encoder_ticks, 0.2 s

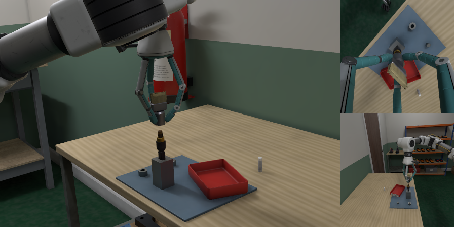R joints -35 115 50 106 -70 91 -150, 462 -316 181, 0 0 -100, 100 7 0, 22, tips 0 -17 199, 15 9 199, -15 8 199. Torso joints 282. Base. Camera -216 -1017 476, 68 67 -28, 69 -72 -5
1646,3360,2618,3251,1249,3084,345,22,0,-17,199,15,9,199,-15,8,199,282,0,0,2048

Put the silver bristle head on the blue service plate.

1641,3359,2626,3249,1247,3088,347,7,0,-8,197,4,2,195,-4,1,195,282,0,0,2048
